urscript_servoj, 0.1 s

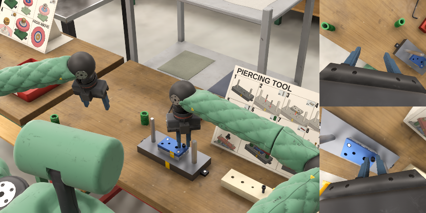R joints 89 23 -83 108 -89 96 48, 675 74 76, -1 0 -100, 59 -81 0, 20. L joints 105 75 -86 131 -93 95 70, 603 383 182, 29 8 -95, 26 -97 0, 68. Torso joints 548. Camera -406 -551 1149, 67 45 -59, 52 -85 -4
servoj([1.5551, 0.4005, -1.4530, 1.8765, -1.5544, 1.6810, 0.8425]) # right
rq_move(210) # right
servoj([1.8242, 1.3086, -1.5063, 2.2872, -1.6166, 1.6613, 1.2240]) # left
rq_move(98) # left
set_torso([0.548])

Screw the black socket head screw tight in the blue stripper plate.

servoj([1.5514, 0.4024, -1.4484, 1.8807, -1.5635, 1.6806, 0.3618]) # right
